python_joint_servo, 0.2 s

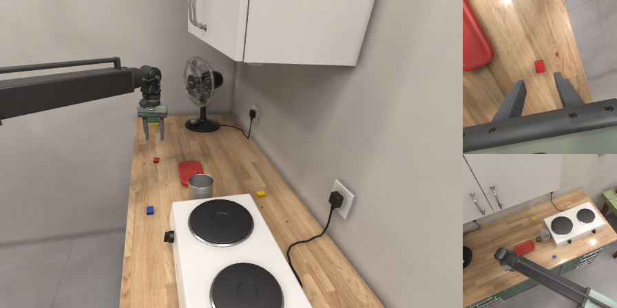R joints -84 363 0 -90 -42, 139 881 120, 0 1 -100, -81 -59 -1, 49. Torso joints 786. Camera 882 138 610, -40 79 -48, 87 49 8
arm.servo_j([-1.471, 0.363, -0.001, -1.563, -0.730])
arm.gripper.move(0.049)
torso.move(0.786)

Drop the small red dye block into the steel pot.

torso.move(0.758)
